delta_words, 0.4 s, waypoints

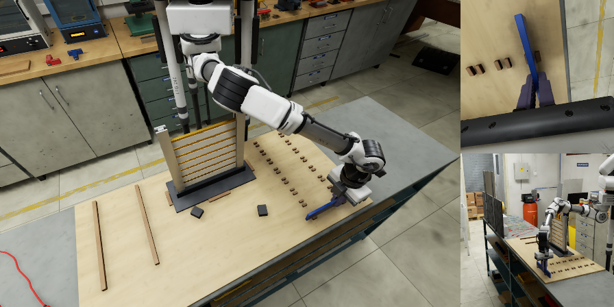R 332 657 366, 0 100 1, 45 1 -89, 7. Base. Camera 695, -1 75 66, 100 2 0

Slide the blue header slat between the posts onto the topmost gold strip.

R left 2 up 22 close 7
